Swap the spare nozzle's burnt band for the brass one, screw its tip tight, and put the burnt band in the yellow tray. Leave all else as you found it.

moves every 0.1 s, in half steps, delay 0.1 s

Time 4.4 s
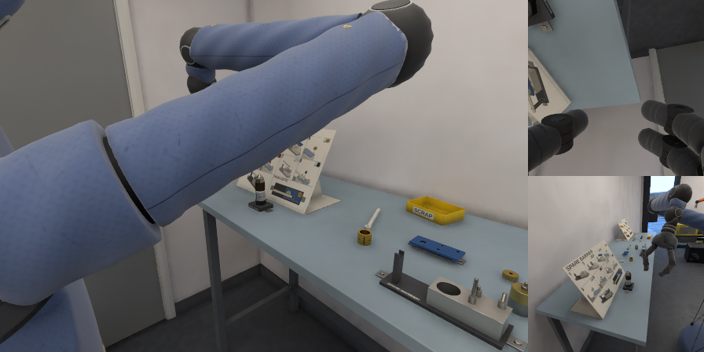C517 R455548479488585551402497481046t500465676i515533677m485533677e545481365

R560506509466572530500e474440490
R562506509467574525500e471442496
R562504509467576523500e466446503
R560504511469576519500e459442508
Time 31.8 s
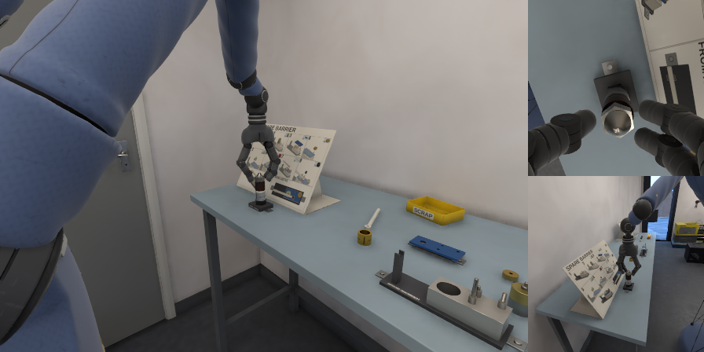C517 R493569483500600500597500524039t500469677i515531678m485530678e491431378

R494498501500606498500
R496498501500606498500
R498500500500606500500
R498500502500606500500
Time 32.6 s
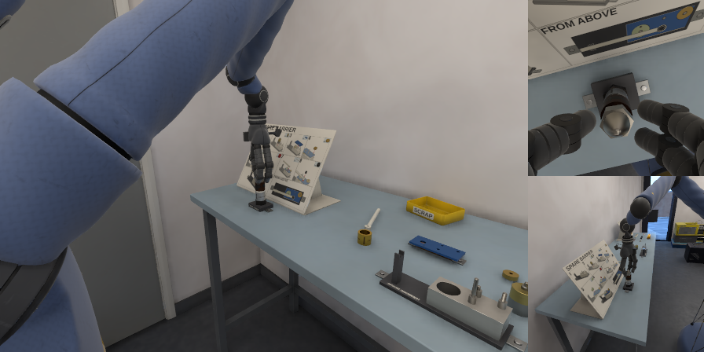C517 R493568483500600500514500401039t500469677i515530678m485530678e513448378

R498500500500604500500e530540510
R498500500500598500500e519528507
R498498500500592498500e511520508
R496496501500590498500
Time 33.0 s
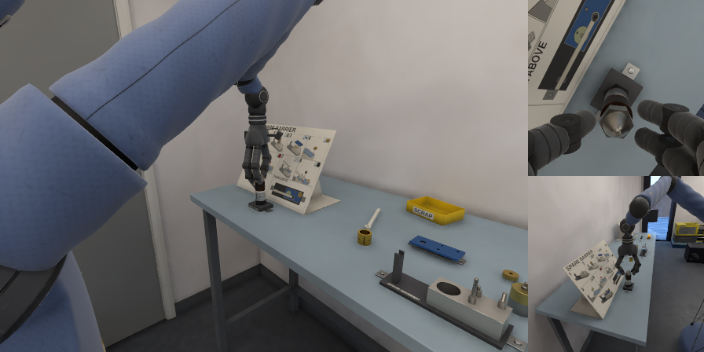C517 R494569483500600500443500418039t500469677i515530678m485530678e518453379

R498498498500594500500e522532509
R500500498500598500500
R498498498498600500500
R496498499498598500500e518532509
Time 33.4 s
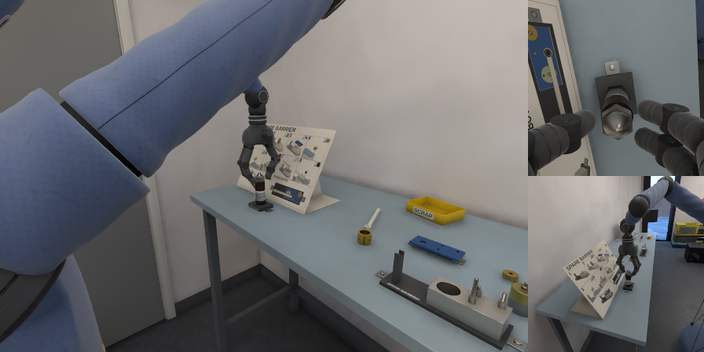C517 R494568483500600500406500467039t500469677i515530678m485530678e522458379

R496498501500588500500e497500505
R496498501500574498500t500502500i500497500m500497500e478472499
R496496499500550498500t500505500i500494500m500494500e478474501
R496496499500530500500
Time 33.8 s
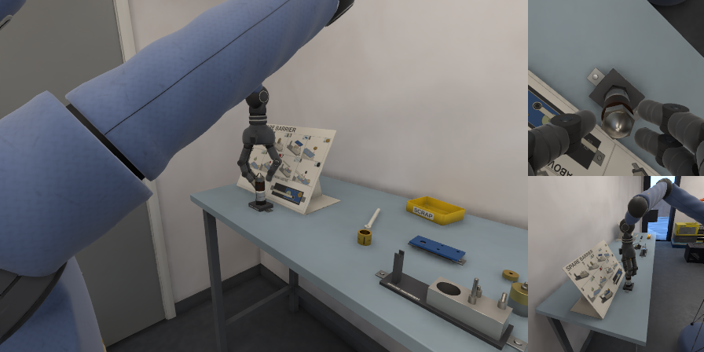C517 R494569483500600500405500531038t500469677i515530678m485530678e522458379

R498500498500516500500t500505500i500494500m500494500
R500500500500508500500t500505500i500494500m500494500
R496498501t500505500i500494500m500498500
R496496501500498500500t500505500i500499499m500500499
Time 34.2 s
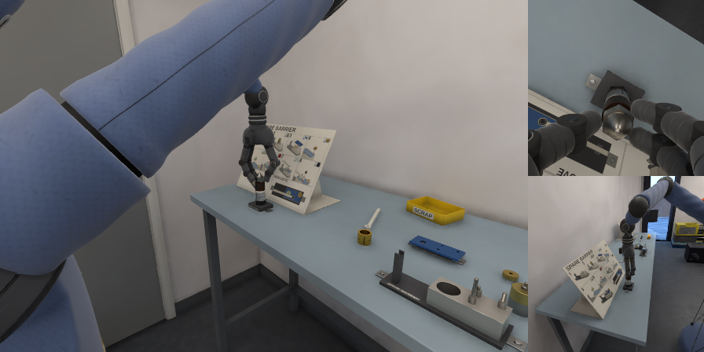C517 R494569483500600500411500545026t500475677i515523678m485524679e521458379

Rt500504498i500496498m500495498
R496498501500496500500t500509496i500493497m500490497
R496498501500492500500t500514494i500488496m500486496
R496498501500488500500
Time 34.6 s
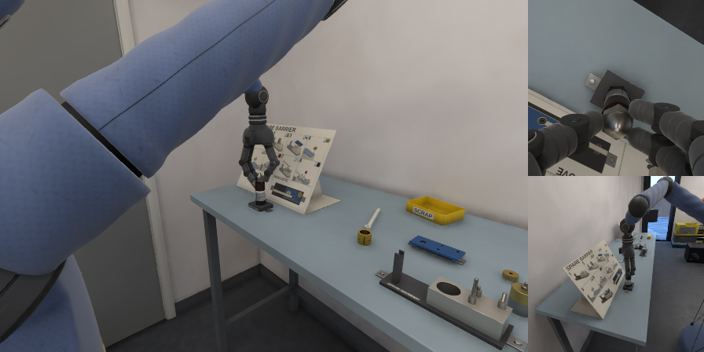C517 R494569483500600500410500543022t500477676i515521678m485522678e521457379

R496496501500474500500
R498496500500456500500t500514495i500491497e486486500
R498496500500434500500
R498496500500412500500
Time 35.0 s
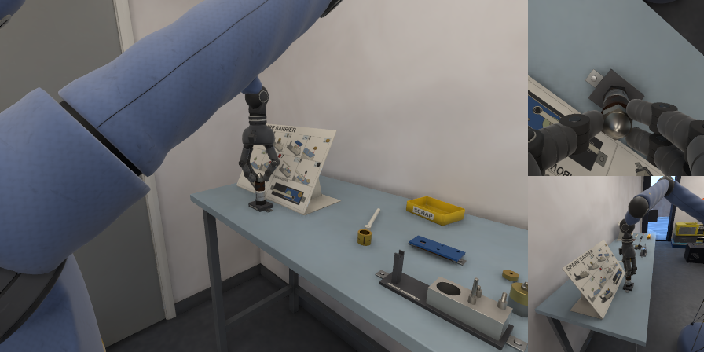C517 R494569483500600500403500525020t500477676i515519677m485521678e520456379

R498496500500400500500e472468500
R496496501500398500500
R496496501500398500500
R496496501500398500500e465470499
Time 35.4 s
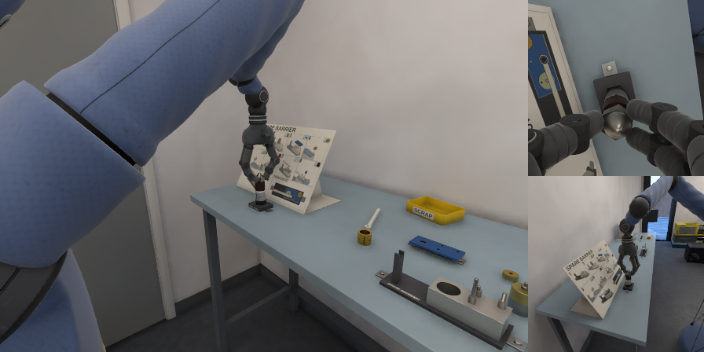C517 R494569483500600499414500449020t500477676i515519677m485521678e512447379

R496496501502398500500
R496496501502398500500e464470500
R496496499500398500500
R496496499500398500500
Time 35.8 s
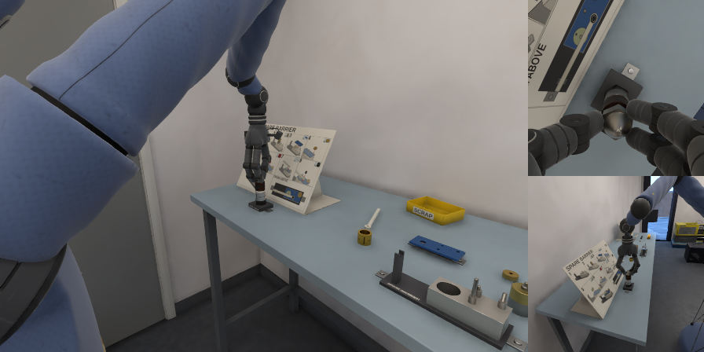C517 R494569484500600500465500406020t500477676i515519677m485521678e506442378

R496496499500398502500e458472502
R496496499500398502500
R496494499500398500500
R495494497500396500500
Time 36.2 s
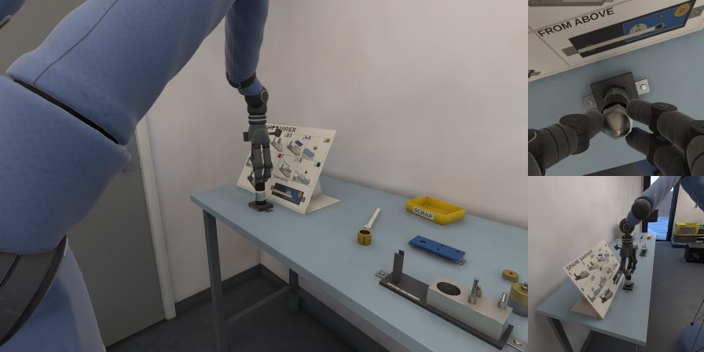C517 R493569484500600500539500408020t500477676i515519677m485521678e496435378

R495496497500398500500
R497494496500400500500
R497496496500400502500e451480510
R497496496500400502500
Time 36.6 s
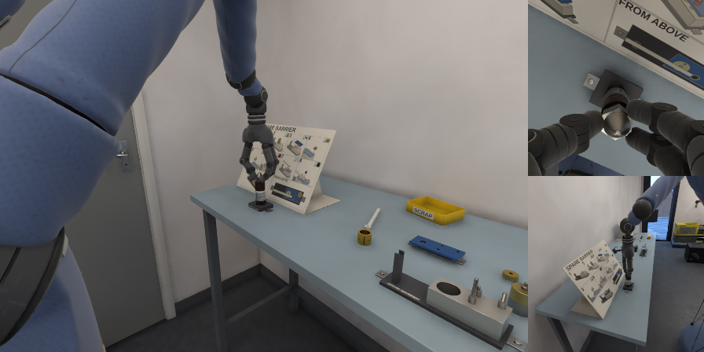C517 R493568483500600499592499461020t500477676i515519677m485521678e486429379

R497496496500400500500
R499496496500402500500
R499496496500414500500e479498509
R500498498500430500500e499504504
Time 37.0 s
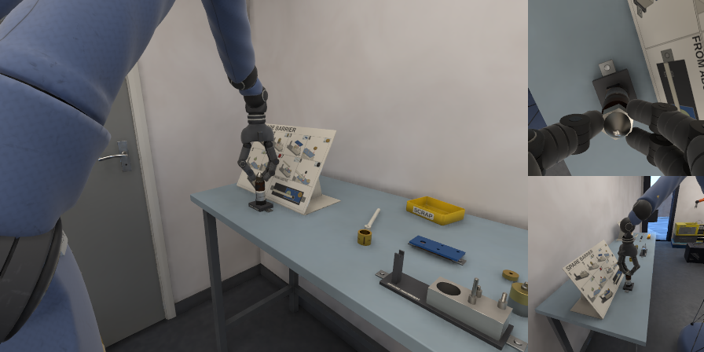C517 R493568483500600499594500534020t500477676i515519677m485521678e474425381

R500498498500456502500
R498498498500482500500
R498498498
hold
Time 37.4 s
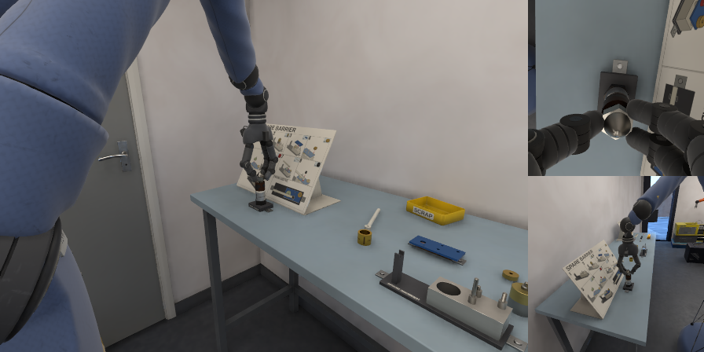C517 R493568483500600500576500565020t500478676i515519677m485521678e473425381

hold
R498492498e516506500
R498480498i500492498e521504495
R499472494500506500500e524500488
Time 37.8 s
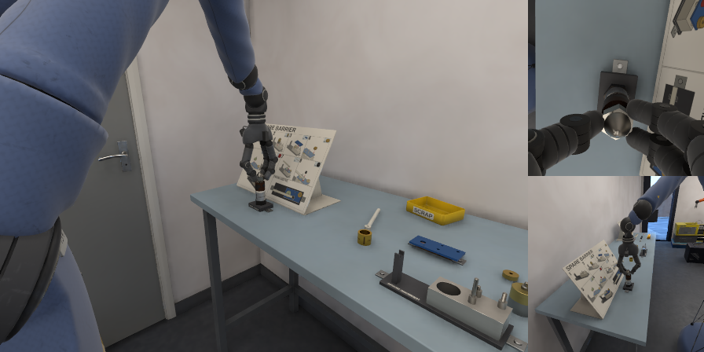C517 R493568483500600500576500565020t500478676i515519677m485521678e473425380

R500468488500510500500e522496483
R500474476500518500500
R502486463500528500500e536496470
R505496455498534500500e562506466
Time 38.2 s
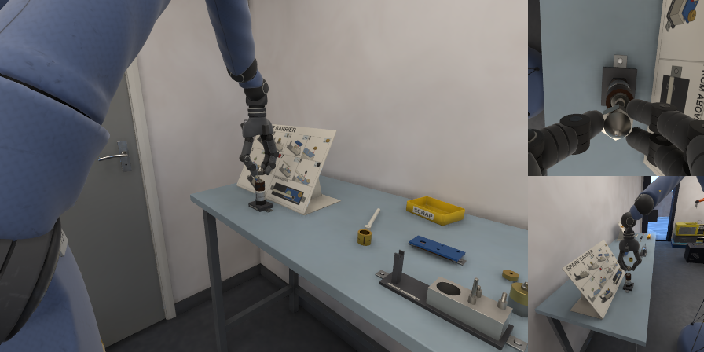C517 R494562480500600500581500559020t500478676i515519678m485521678e477423375

R509498452498536500500e581516461
R507498452500538500500e577516460
R505498451500538500500e575520460
R503502455498536500500e570524467
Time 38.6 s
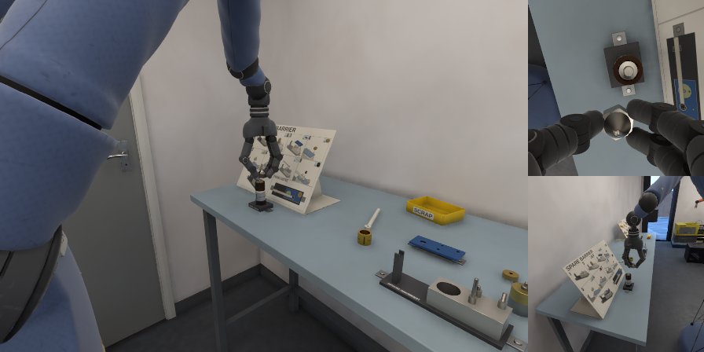C517 R496562470500600500593500536020t500478676i515519678m485521678e492424365

R504508459498536498500e573534475
R504520461498534498500e566534480
R504534461498530500500
R501560469498520500500
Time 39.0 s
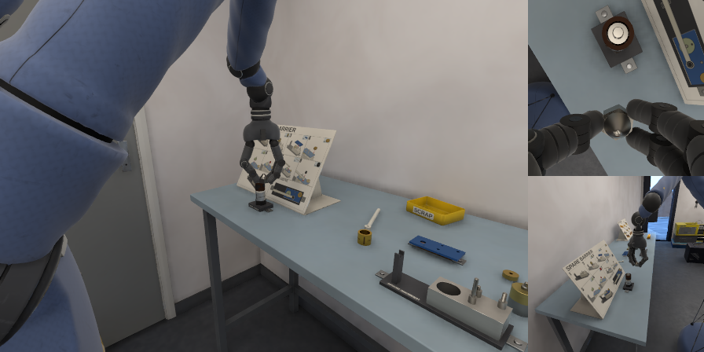C517 R497564461500600500600500510020t500478676i515519678m485521678e507429358

R499586482e560562523
R497594492e563574531
R498582498
R496558499
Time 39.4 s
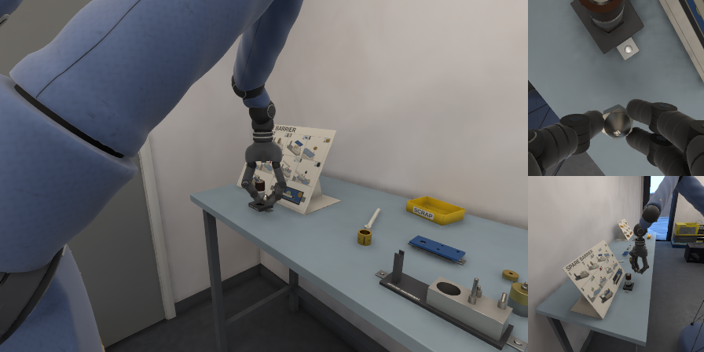C517 R498583456500600499600500501020t500478676i515519678m485521678e520443362

R496538499
R496524499
R496518501t500513495i500493498m500489496
R498510500t500506498i500497499m500495499
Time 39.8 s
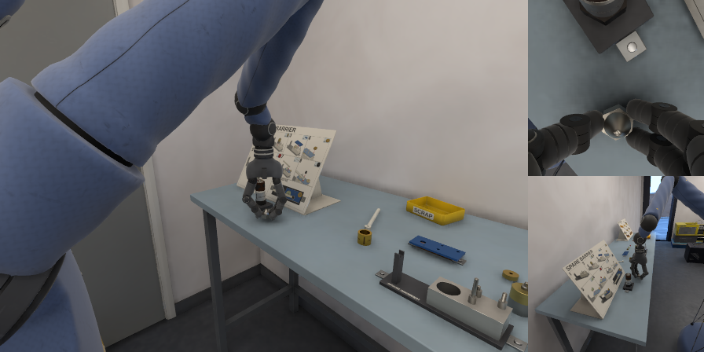C517 R498591456500600499600500501020t500478676i515519678m485521678e522446365

R498502500t500499500i500501500m500501500
Rt500498500i500502500m500502500
Rt500497500i500503500m500503500
Rt500497500i500504500m500504500
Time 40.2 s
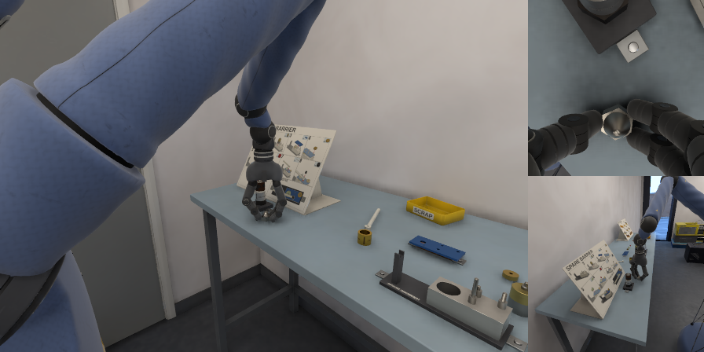C517 R498593456500600499600500501023t500476676i515520678m485522678e522447365

Rt500492500i500510500m500509500
Rt500491500i500511500m500509500
Rt500492500i500511500m500509500
Rt500498500i500508500
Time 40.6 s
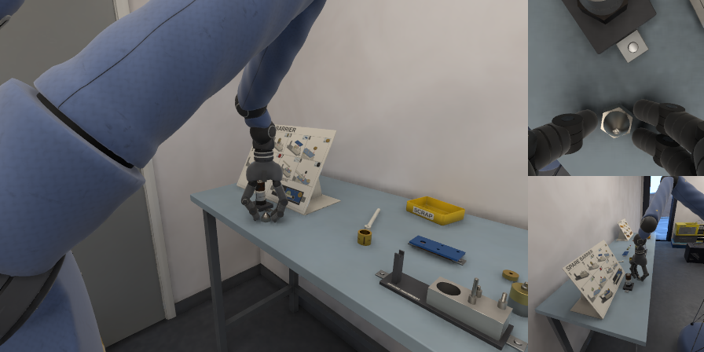C517 R498593456500600499600500501037t500469676i515528678m485529678e523447365

Rt500502500
hold
Ri500500501
Ri500499501m500499500
Ri500498501
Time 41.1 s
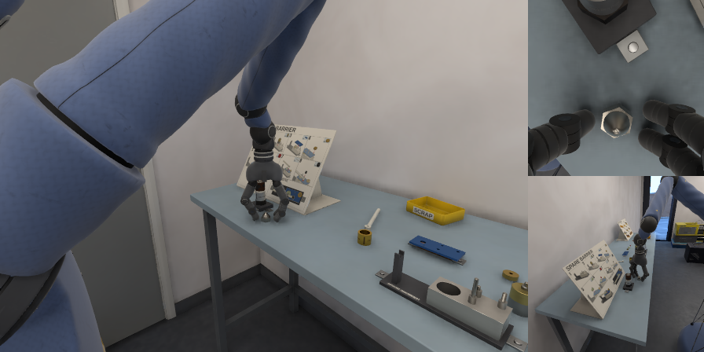C517 R498593456500600499600500501044t500468676i515535678m485533678e522447365

Rt500496500i500501500m500501500
R498494500502500500500t500493500i500505500m500504500
R496484501504502499500i500506500
R498464498508504499500i500503500
R498444498512506498500i500500499
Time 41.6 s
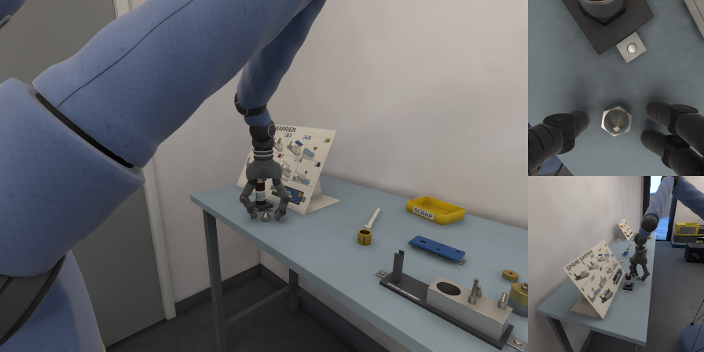C517 R498591456500600501600500500053t500462676i515539678m485537678e523447364

R498424498516510498500i500499500
R496408501518512497500i500499500e498460434
R492408513522514497500e495462438
R488416530528516496500
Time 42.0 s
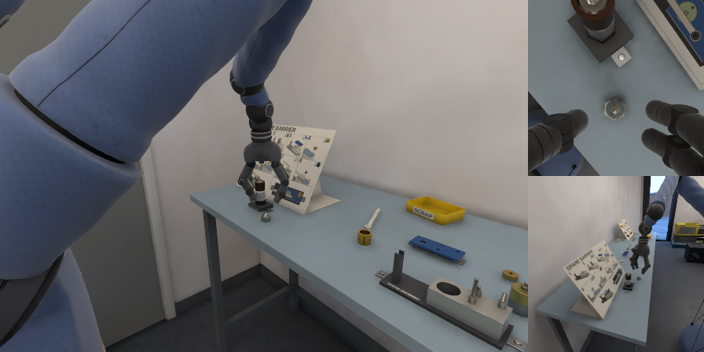C517 R498571457504599516600498491054t500461676i515538678m485537678e522437348

R487440545530516495500
R488464552530518495500
R485484559530518495500
R482496566529516493500
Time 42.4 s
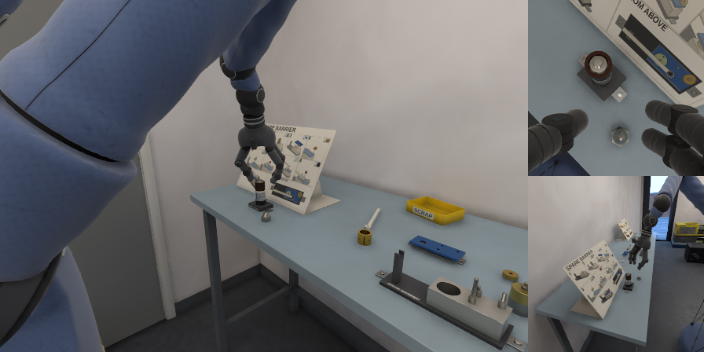C517 R496563468510593536597498477054t500461676i515538678m485537678e523436345

R481502564527514494500e495512535
R484504555524512496500e495512535
R488504538518510497500
R491502524514506498500
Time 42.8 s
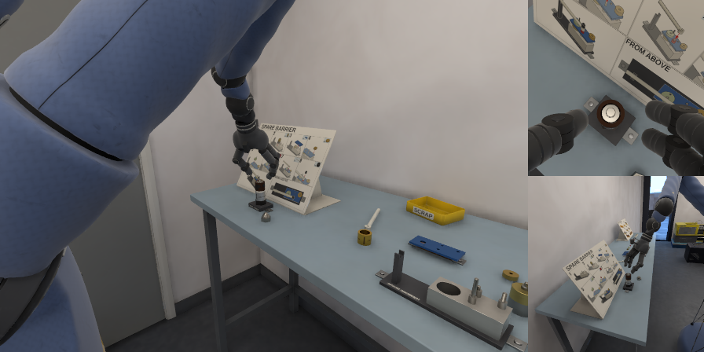C517 R493563480517585549595500468054t500461676i515538678m485537678e521438352

R496500513
hold
hold
R496506499t500501500i500498500m500499500
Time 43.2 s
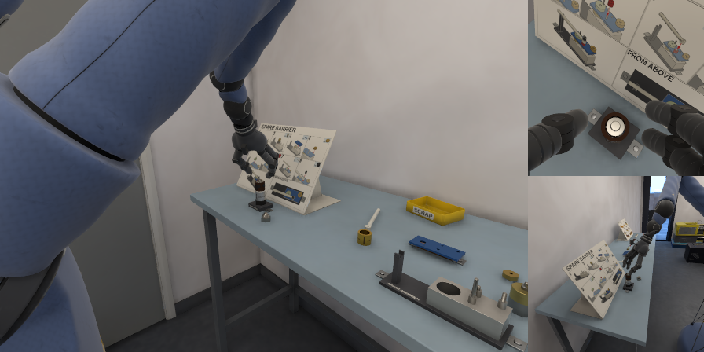C517 R493563482518584552594501467054t500461676i515538678m485537678e521438353

R496514501500502498500t500505500i500495500m500495500
R496526501
R496534503t500502500i500498500m500498500
R496536501t500505499i500496499m500496499
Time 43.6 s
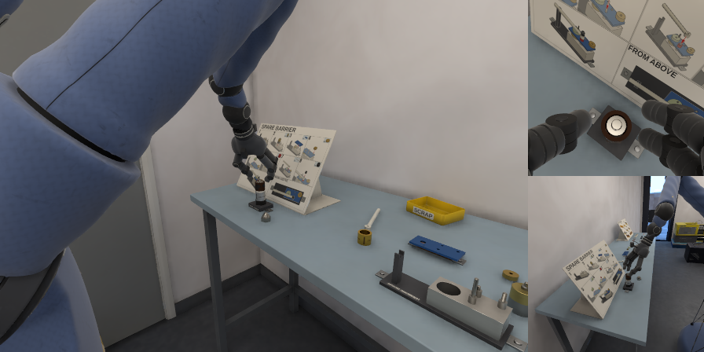C517 R493567482519584552594500466046t500465676i515534678m485533678e521440355

R498532500t500502500i500499500m500499500
R496522499t500505499i500497499m500497499
R496514501t500499500i500501500m500501500
R496506501t500503500i500497500m500498500e499504506
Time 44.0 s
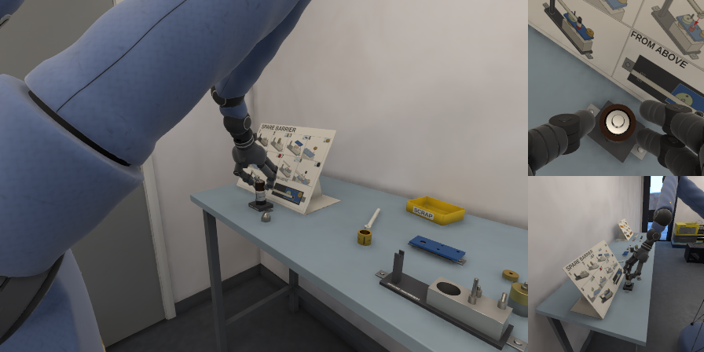C517 R493574482519584552594500466040t500469676i515532677m485531677e523443359

R498500500t500501501i500498501m500498501
Rt500501500i500499500m500499500
Rt500505499i500496499m500496499
Rt500505500i500495500m500496500
